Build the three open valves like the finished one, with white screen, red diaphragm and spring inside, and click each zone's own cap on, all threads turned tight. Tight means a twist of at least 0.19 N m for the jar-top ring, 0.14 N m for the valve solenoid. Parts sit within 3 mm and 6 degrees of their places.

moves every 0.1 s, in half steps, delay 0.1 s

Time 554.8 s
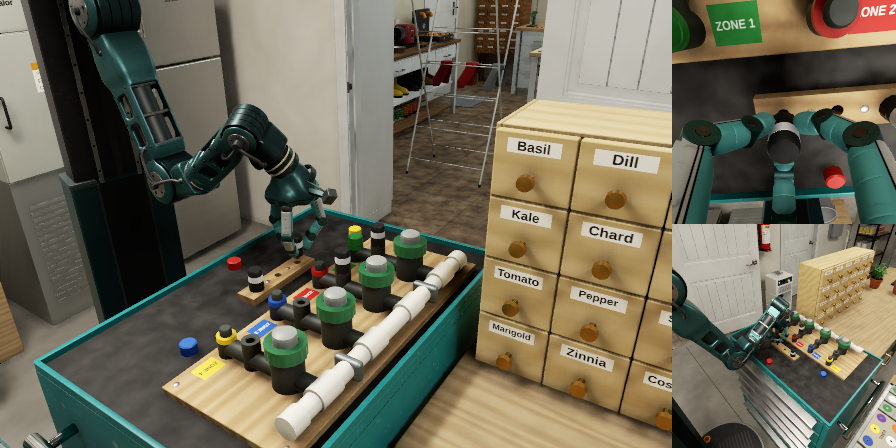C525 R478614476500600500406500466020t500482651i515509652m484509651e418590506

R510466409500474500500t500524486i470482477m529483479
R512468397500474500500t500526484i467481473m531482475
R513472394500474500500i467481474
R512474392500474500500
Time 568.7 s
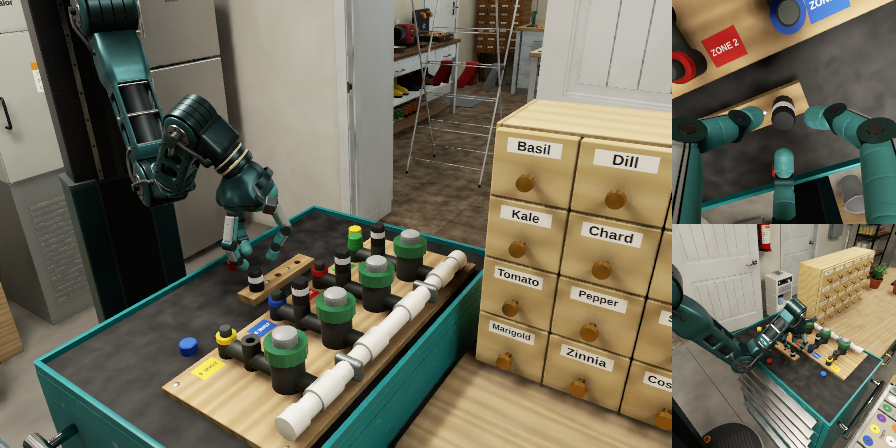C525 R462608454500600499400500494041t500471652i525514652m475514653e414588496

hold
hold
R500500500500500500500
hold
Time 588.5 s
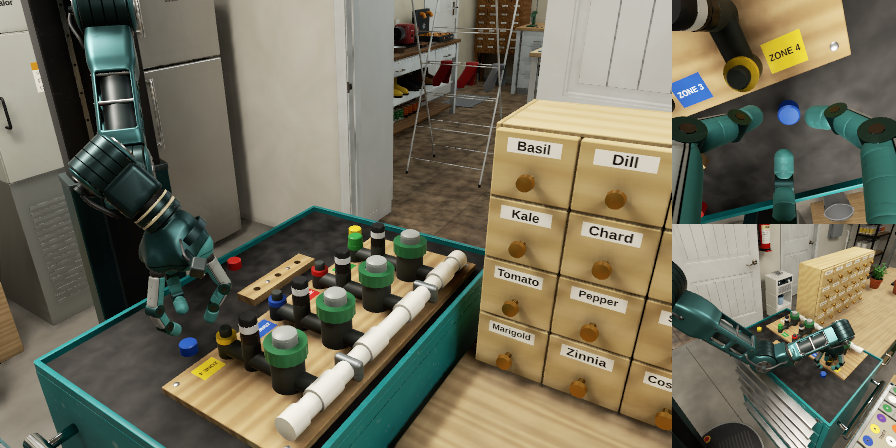C525 R443612415500600500400500490042t500470653i525515652m474515652e408576473

R489520505501480502500
hold
R500500500500500500500
hold
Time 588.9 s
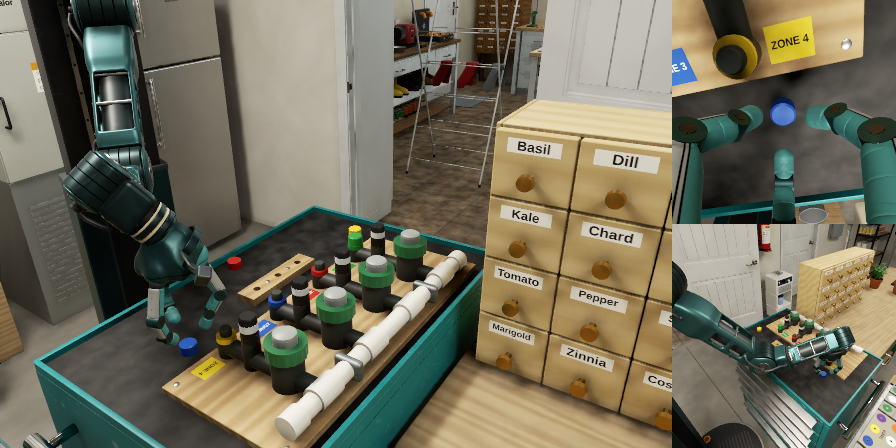C525 R441616416500600500402500478042t500470653i525515652m474515652e406576473

R500502500t500503500i498499500m502499500
R500522500t500505500i496498500m504498500
R500542500t500505500
R500540500t500505500i496498500m504498500
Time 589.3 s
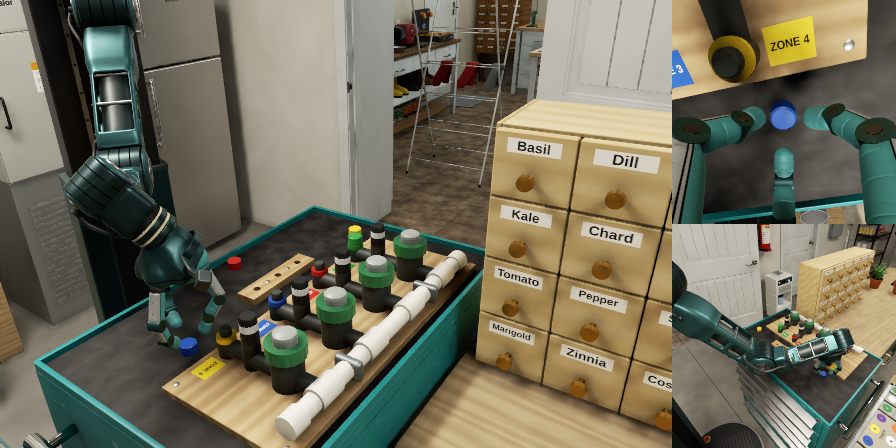C525 R441619416500600500402500479037t500474653i523513652m477513652e406577473

R500524500t500505500i496498500m504498500
R500512500t500505500i496498500
Rt500505500i496498500m504498500
Rt500505500i496498500m504498500
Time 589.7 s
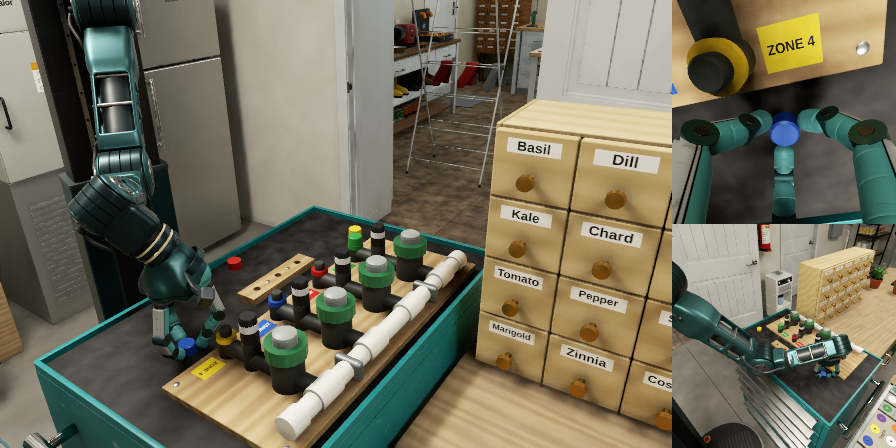C525 R441624416500600500402500479027t500480653i519511652m481511652e406578475

R500498500t500501500i499499500m501499500
R501494502t500503498i496498498m504498498
R501488502t500506497i492495496m508496496
R510472505t500509495i489494494m511494494
R523454511t500509496m510494495
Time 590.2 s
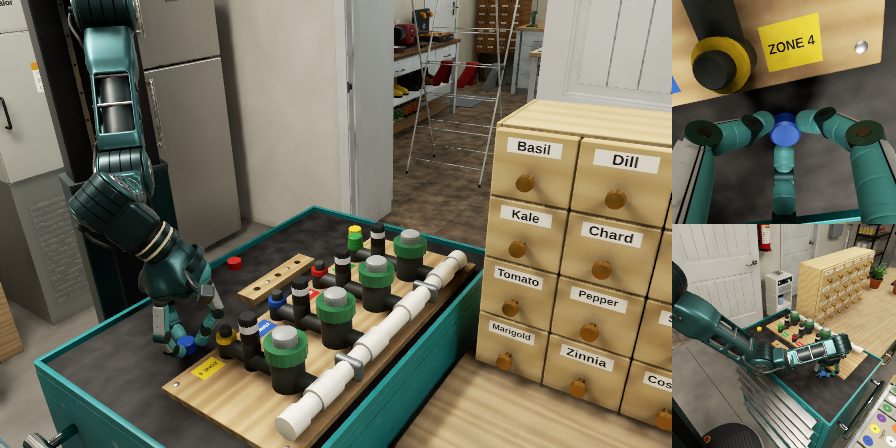C525 R441622416500600500402500479023t500482652i518510652m482510652e406578475

R544446522
R560448533t500508497
R572454538500498500500
R578462539i491495496
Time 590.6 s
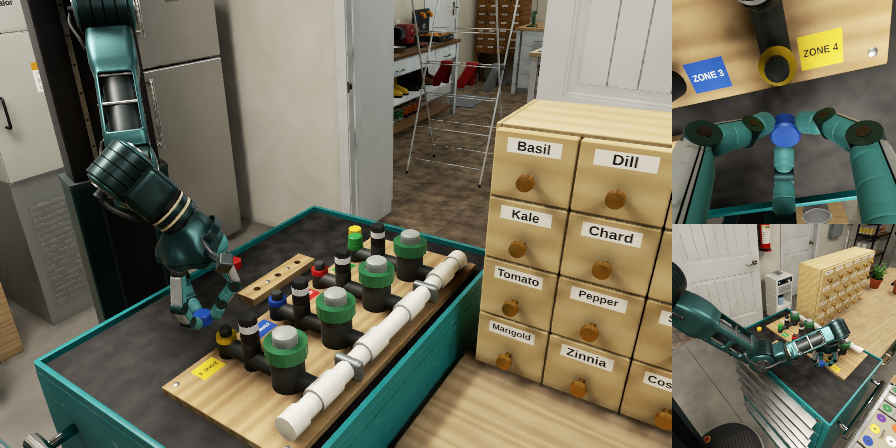C525 R449612421500600500402500479022t500482652i517510652m482510652e411577475

R579470541
R579480541
R569494535500498500500
R553506529
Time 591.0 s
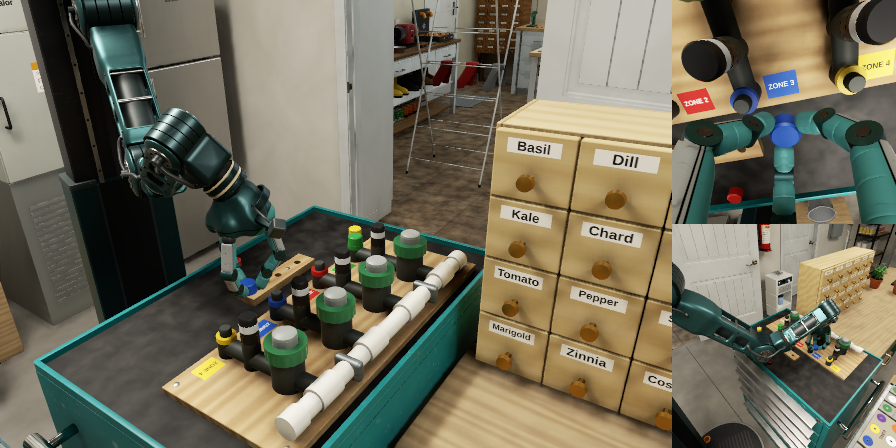C525 R466605429500600500402500478022t500482652i517510652m482510652e419576478

R528508516
R510504505502500499500
hold
hold
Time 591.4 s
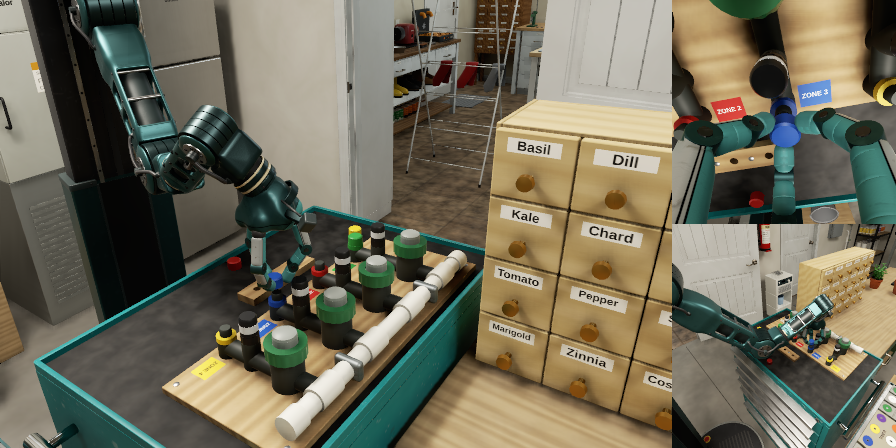C525 R474606433500600500403500477022t500482652i517510652m482510652e423575479

hold
hold
R501502502
hold
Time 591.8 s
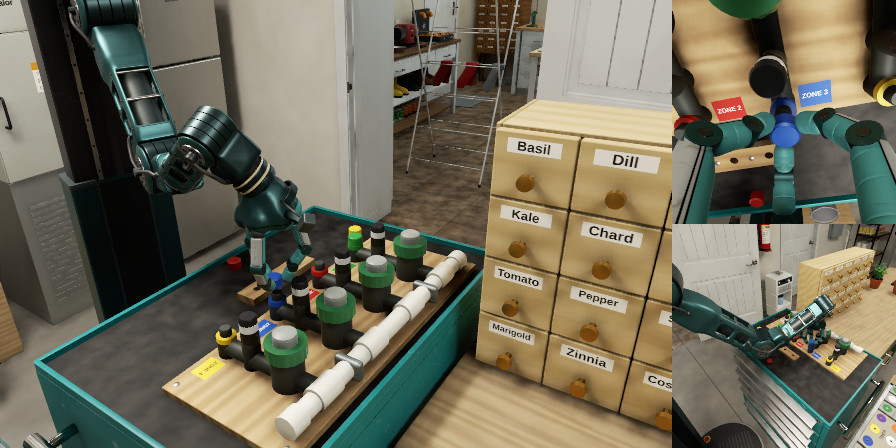C525 R474606433500600500403500477022t500482652i517510652m482510652e423575479

R502502499
hold
hold
R500498500
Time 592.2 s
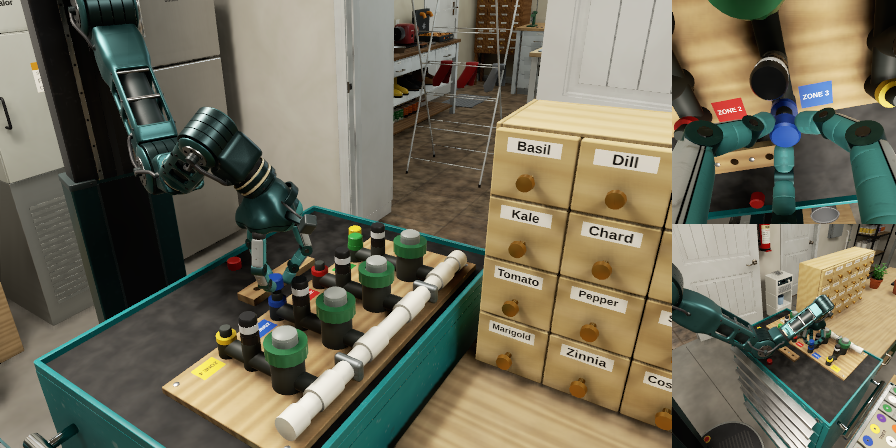C525 R474607433500600500403500477022t500482652i517510652m482510652e423575479

R500502500501500502500t500515492i482490490m518489490
R503508501503500505500t500524486i471484480m529483480
R504516500505500504500t500527483i468481475m533481475
R502520499
R499522498
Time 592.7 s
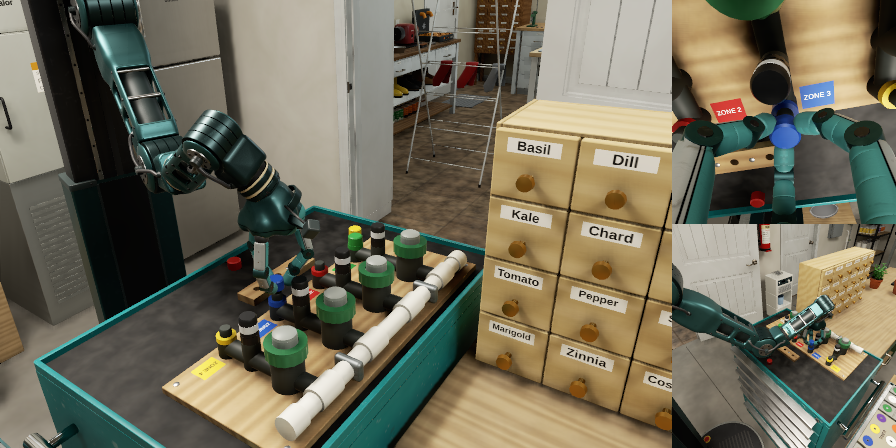C525 R474608433498600502403498477020t500484651i516509651m483510651e424574479

R500522500i469482476
R500520500
R500520500
R500524500
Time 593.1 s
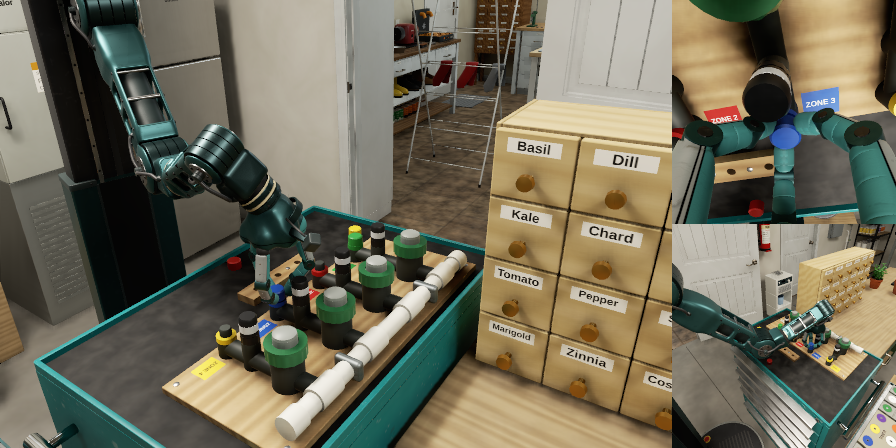C525 R474613433498600503403499477019t500484651i516509651m483510651e423575479

R500532500
R500534500
R500532500
R500526500
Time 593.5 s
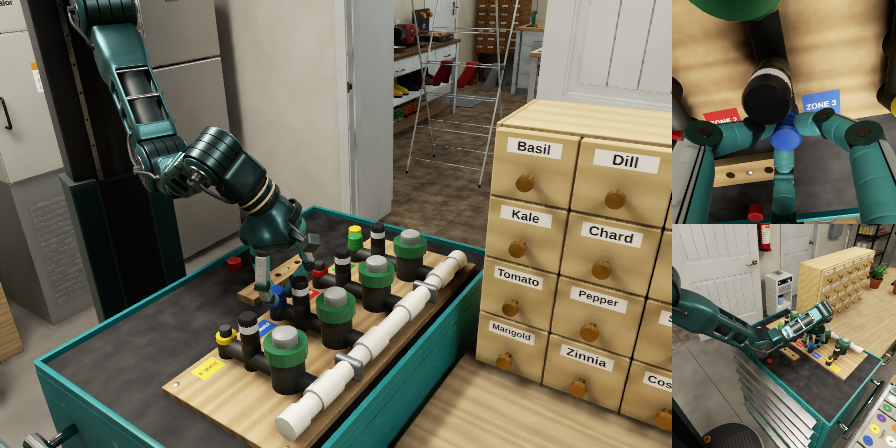C525 R474613433499600501403499477019t500484651i516509650m483510651e423575480

R500514500
R500506500
R500498500
R500496500
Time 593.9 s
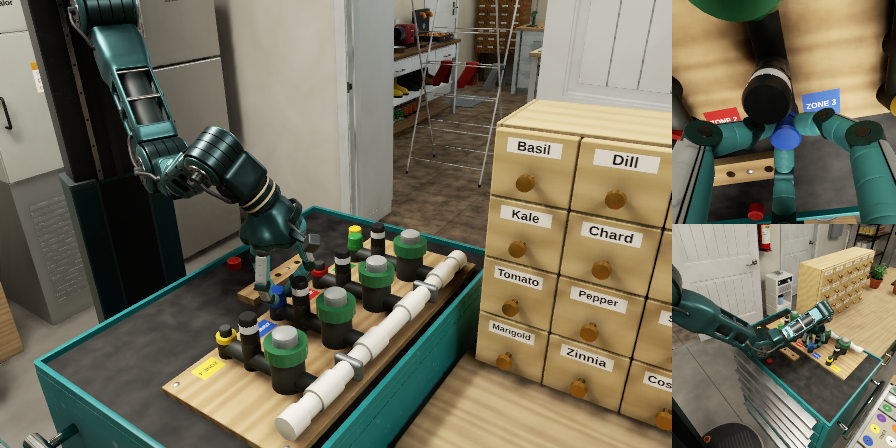C525 R474613433498600502403499477019t500484651i516509650m483510651e423575480

R500496500
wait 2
Rt500514493i483490490m518490490
R500496500500502500500t500500499i499500500m501500500
Rt500499500i501500500m499500500
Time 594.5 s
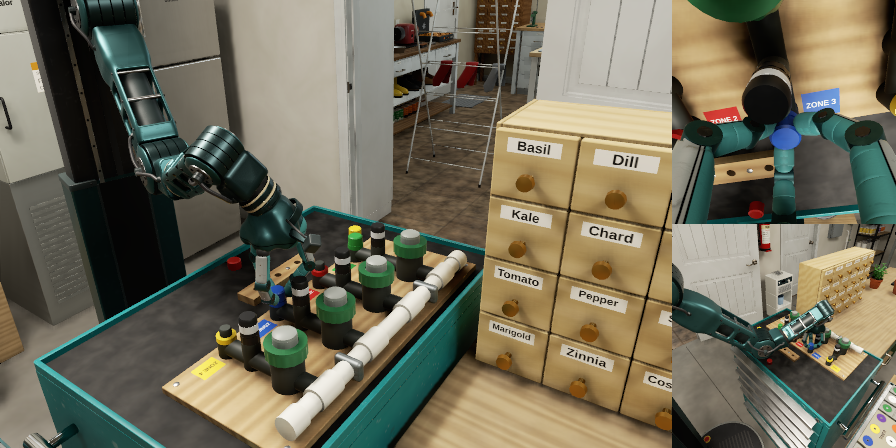C525 R474613433498600503403498477020t500484651i516509650m483510651e423575480

Rt500499500i501501500m499500500
R500498500t500499499i501501499m499500499
R499492503500502500500t500498499i501501499m499501499
R495468508498514501500t500491500i506504500m494503500
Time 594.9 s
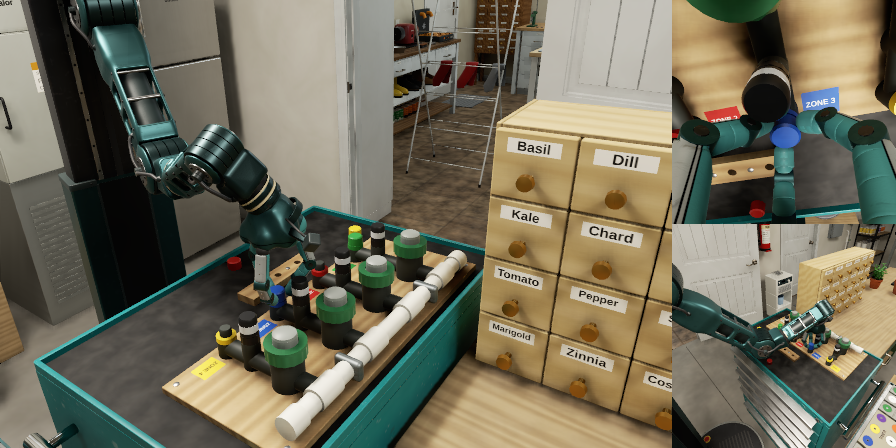C525 R474612433498600503402499478025t500481651i518511651m481511652e423575480

R488448519498524501500t500491501i508505501m493504500
R473446547499528498500i506503502m495503501
R457460575499530498500t500497501m498501501
R449484592500532500500
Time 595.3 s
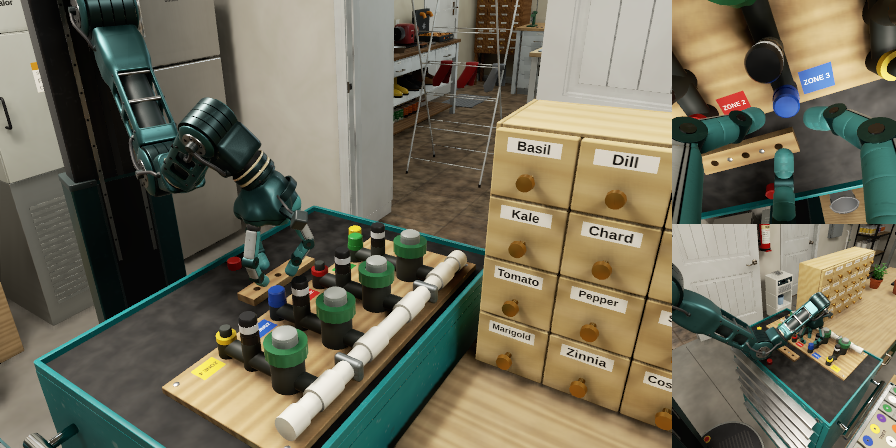C525 R472603438499600502400499492041t500472652i525514652m475514652e422578483

R444506597501532502500
R446524596501530502500
R447534593500530500500
R448540591498530501500
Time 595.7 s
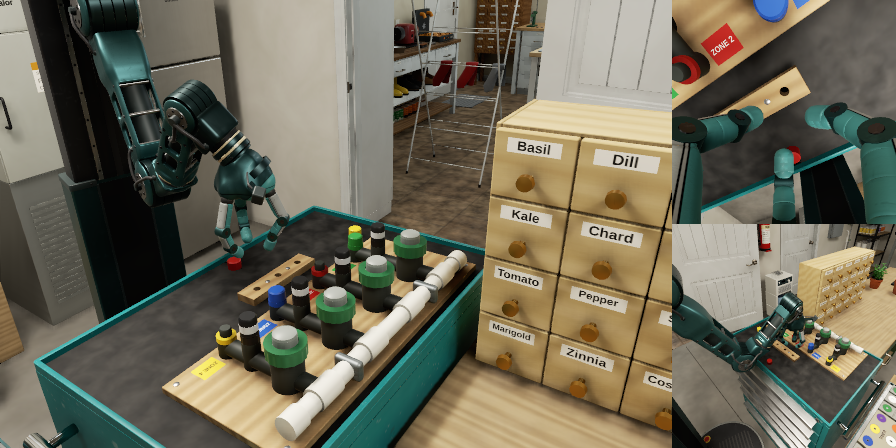C525 R460603458500600501401499515042t500471652i526515653m475515652e413589498

R449544585498530501500
R457546575500530500500
R465542559500526500500
R482526532500516500500
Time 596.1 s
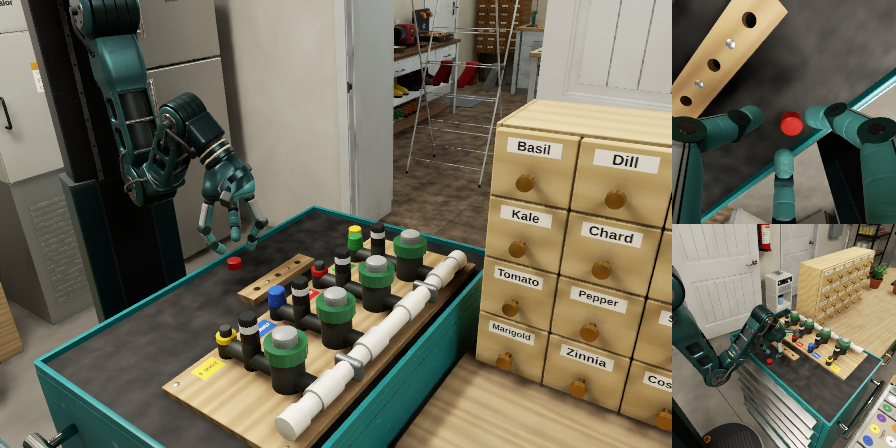C525 R450612476500600500407500537042t500471652i526515653m475515652e399597519

hold
R502502499
hold
hold
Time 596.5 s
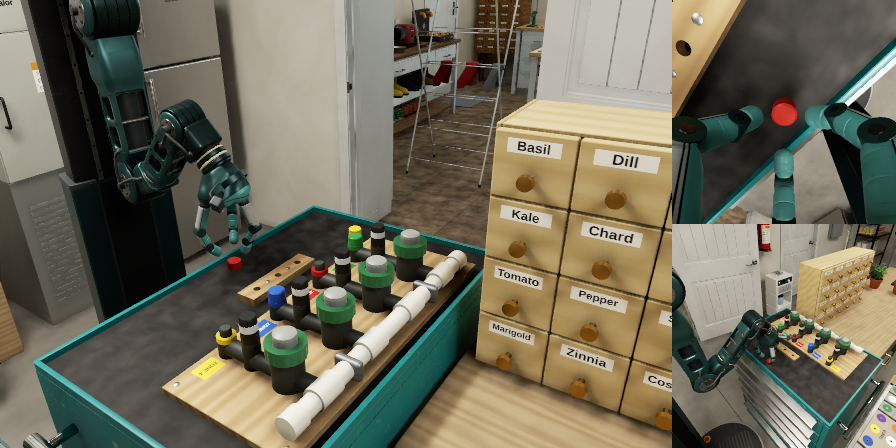C525 R448616480500600500410500544042t500471652i526515653m475515652e394597525

hold
R498522501t500504500i496497500m504497500
R500544500
R500542500t500504500i496497500m504497500
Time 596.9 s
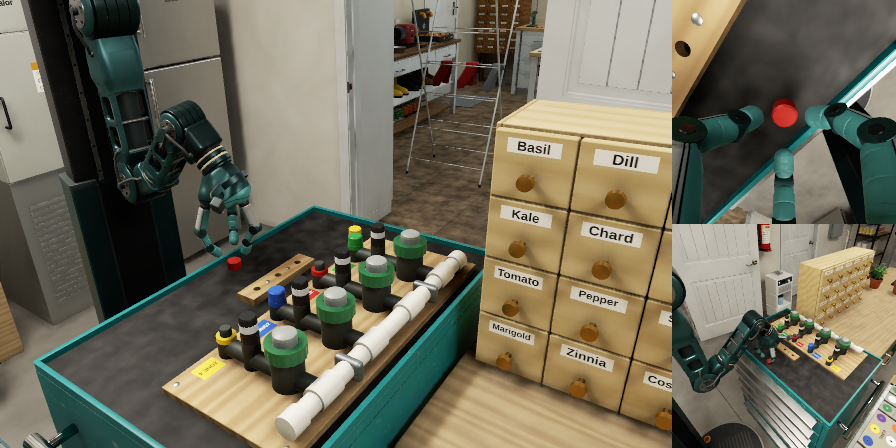C525 R448617480500600500410500544041t500472652i525514653m475514653e393598525

R500524500t500504500i495497500m504497500
R500512500t500504500m504497500
Rt500504500i495497500m504497500
Rt500504500i495497500m505497500
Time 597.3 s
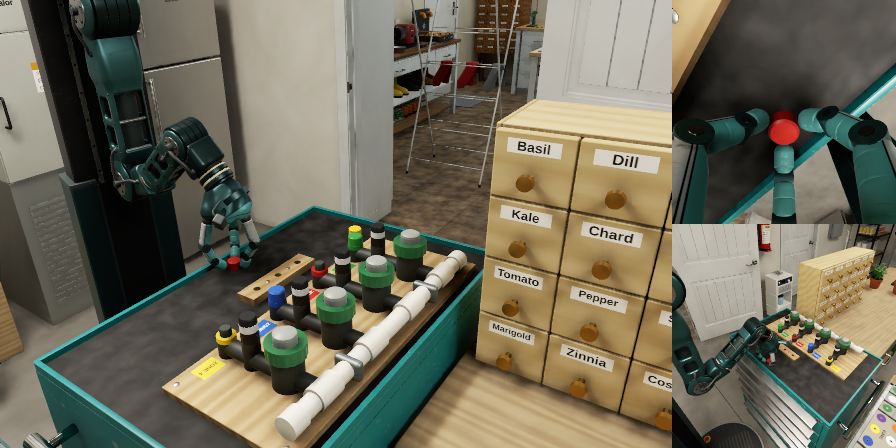C525 R447624480500600500410500544029t500477652i519511653m481511653e390598528

Rt500504500i495497500m505497500
R500494500t500501500i497498499m503498499
R502488499t500504498i493496496m507496496
R512472493500490500500t500508496i489494493m511494493
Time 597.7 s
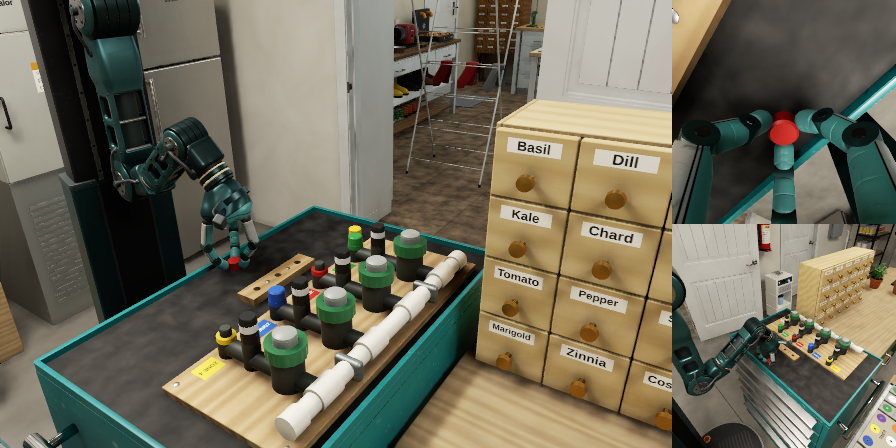C525 R447623480500600500410500544024t500479653i517510654m483510654e390598528

R526458484500480500500t500509496i489493494
R547452474500476500500
R565454465501474502500m510494495
R577460458501474502500
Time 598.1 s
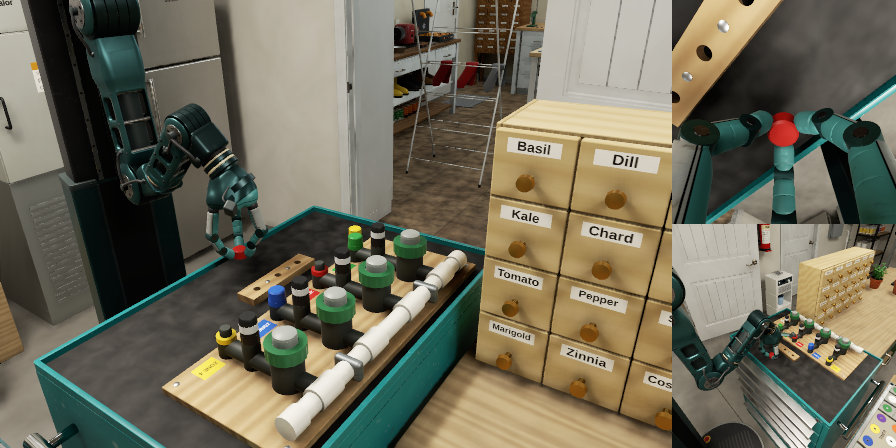C525 R453615477500600500406500533022t500480652i516509652m484509652e398597520

R580466454500474500500
R578472455500476500500
R579476457499476498500
R582480454501474497500
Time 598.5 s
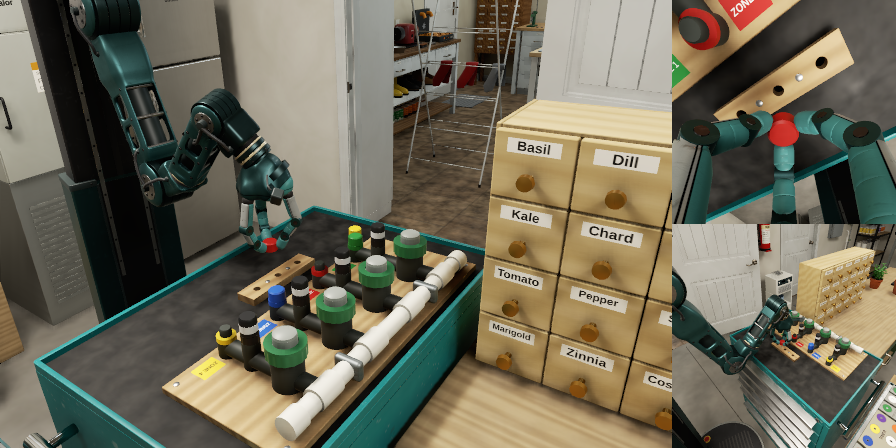C525 R469608467499600500401499515022t500480652i516509652m484509652e415591505

R581486455501474497500
R569498460499476498500
R554510469499478498500
R530510484499486498500
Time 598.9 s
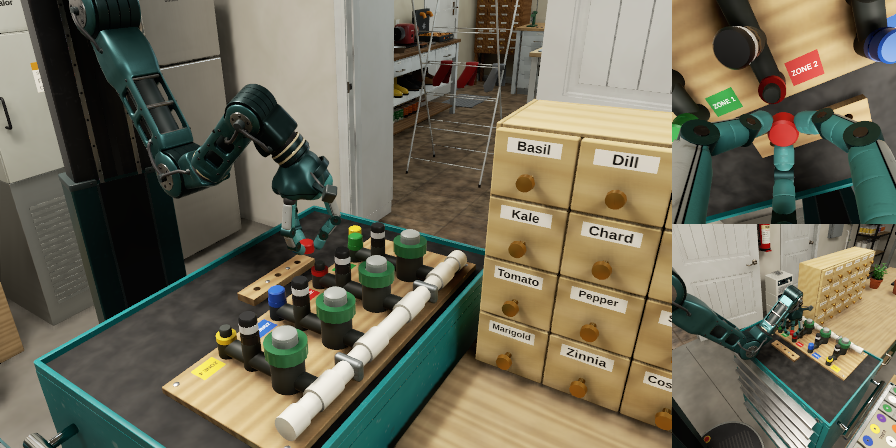C525 R486605458499600500400499496022t500480652i516509652m484509652e427582495

hold
hold
R498498501500500500500
hold
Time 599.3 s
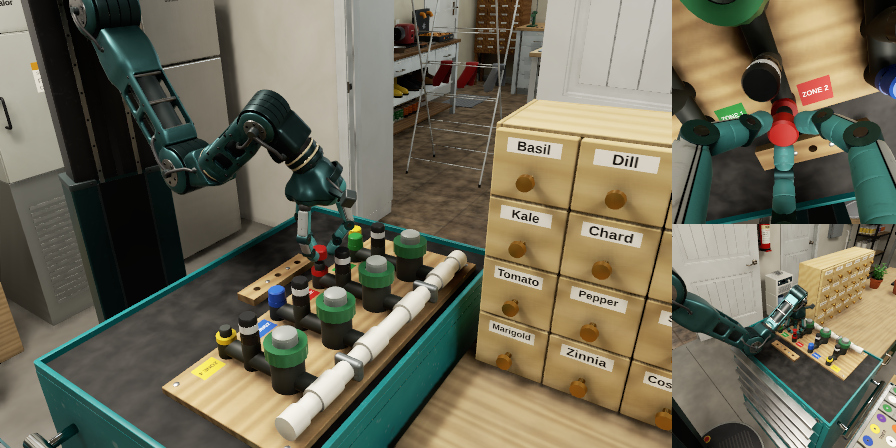C525 R490607456500600500401500489022t500480652i516509652m484509652e429580493

hold
R499508498498500497500t500511495i486491493m513492494
R497514499496500493500t500520489i476485484m523486485
R498518501t500528483i467480474m532481475
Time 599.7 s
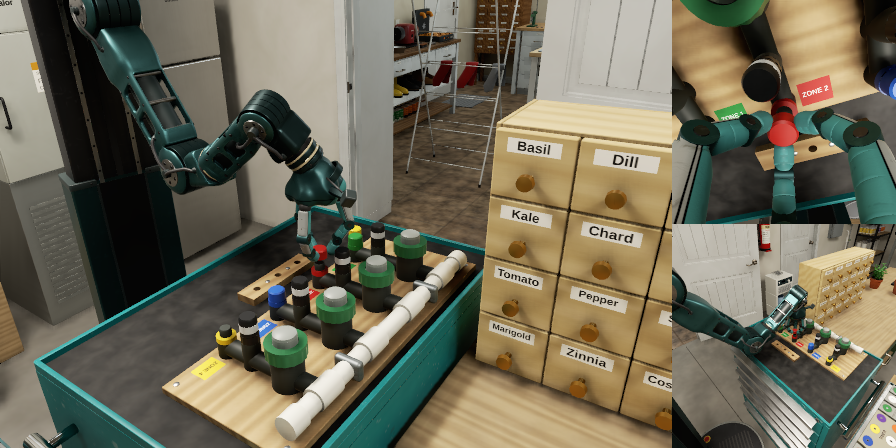C525 R490607456501600500401501489022t500480652i516509652m484509652e429581493

R498520501i467480473m533481474
R500522500i467480474
R500522500i467480474m532481475
R500522500i467480474m532481475
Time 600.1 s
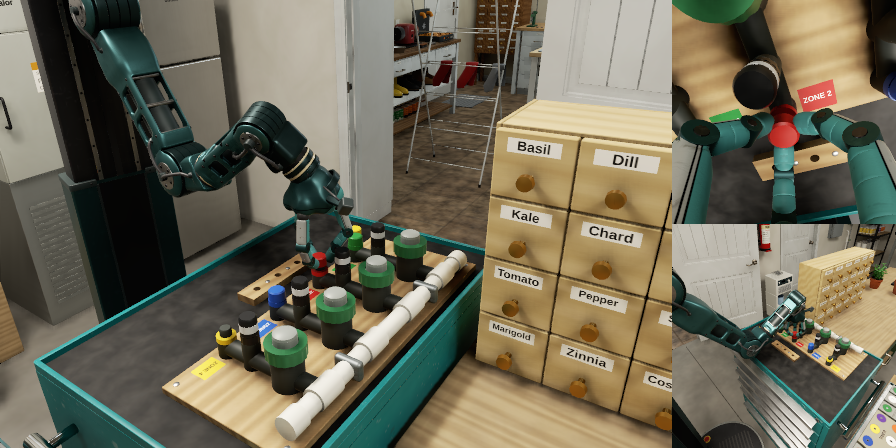C525 R490611456503600498401502489020t500482651i515509652m485509651e427583495

R500522500
R498528501
R500534500
R500534500
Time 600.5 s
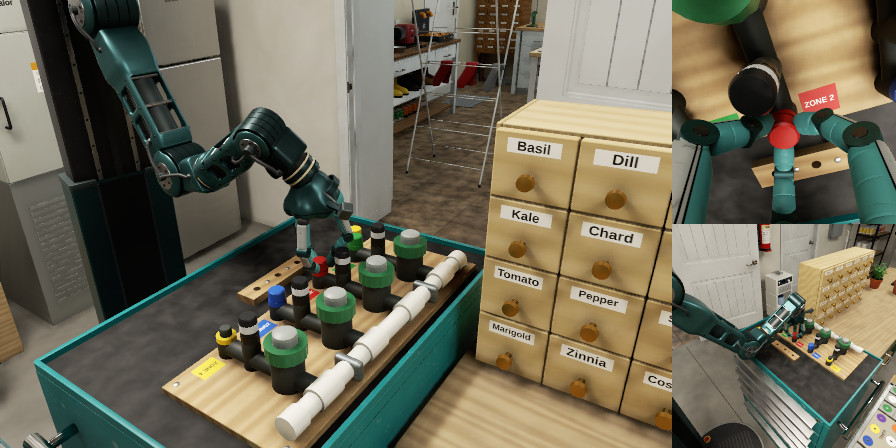C525 R490613456504600497401504489019t500482651i515509651m485509651e426583496

R500530500
R500520500
R500510500
R500502500
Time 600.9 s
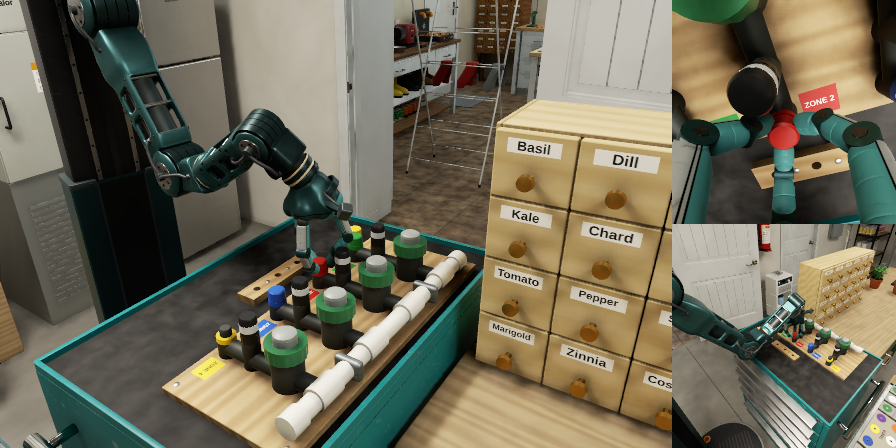C525 R490613456504600497401504489019t500482651i515509651m485509650e426583496

R500496500
R500496500
hold
hold
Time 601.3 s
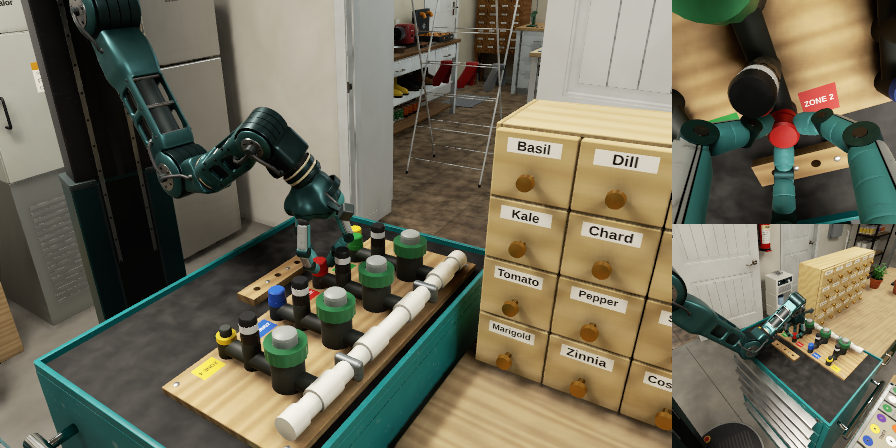C525 R490613456502600498401502489019t500482651i515509651m485509651e426583495

Rt500514493i482489489m518489489
R500496500502502499500t500501500i499500500m501500500
Rt500499500i501500500m499500500
Rt500499500i501500500m499501500
R500498500t500499499i501500499m499500499
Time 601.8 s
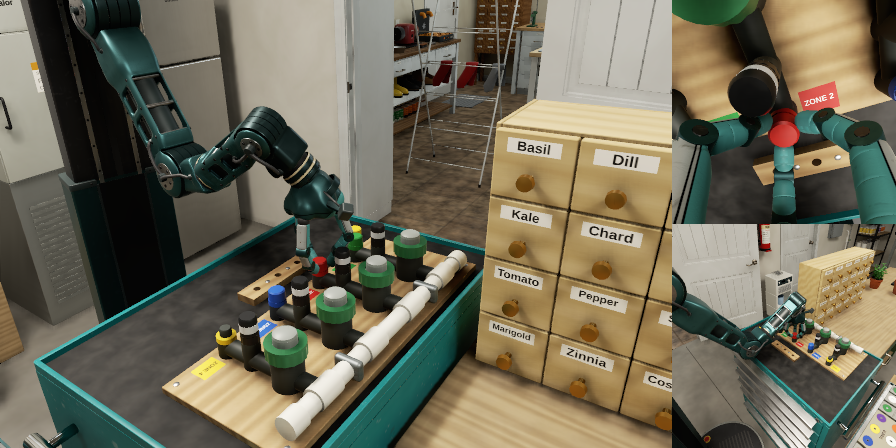C525 R490613456503600499401503490024t500479652i517510652m483510652e426583495

R500492500t500498499i501501499m499501499
R501472506t500492500i507504500m493504500
R504452518500498500500t500491501i508505500m492505501
R513448544499496503500t500495501i506504501m494504501
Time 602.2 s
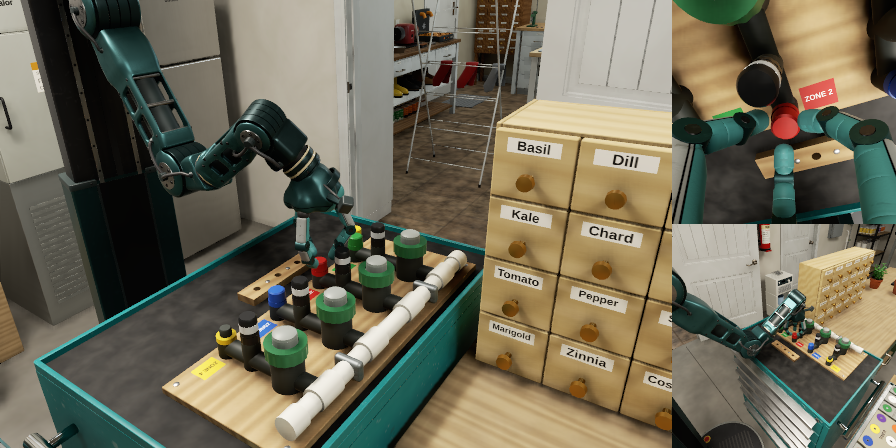C525 R490608457503600499401503490033t500474651i521512652m479512651e427582495

R521456569
R527476587501498502500
R528496593501498502500
R528512593501496502500t500499501
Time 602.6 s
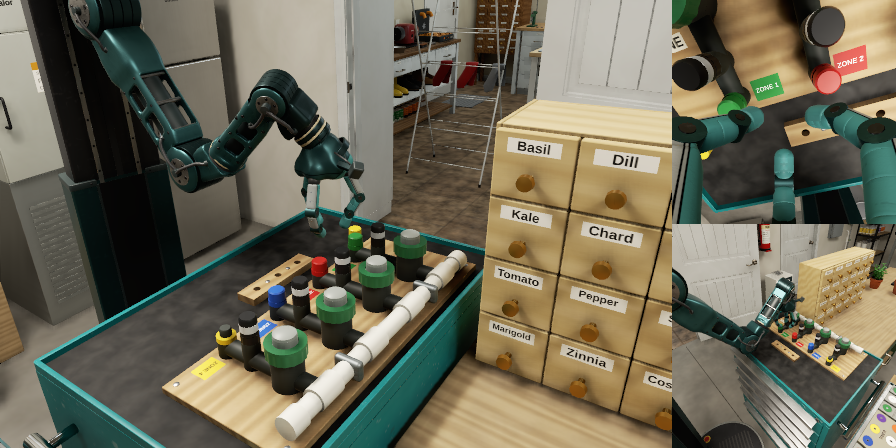C525 R495601472502600499401502488042t500471652i526515653m475515652e431582499

R527520591
R527528591501496502500
R528532588
R528536588503498501500
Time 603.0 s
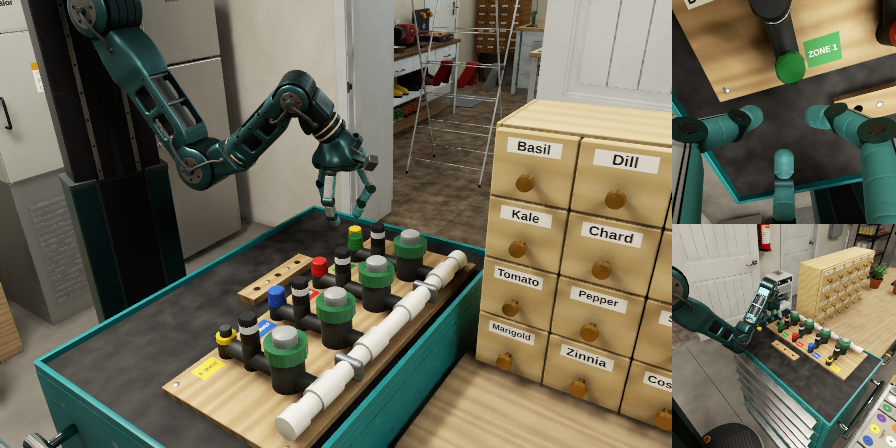C525 R501606492500600499401500485043t500470653i526515653m475515652e432585509

R526538585503498501500
R523540573500496500500
R517536555500496500500
R507522531
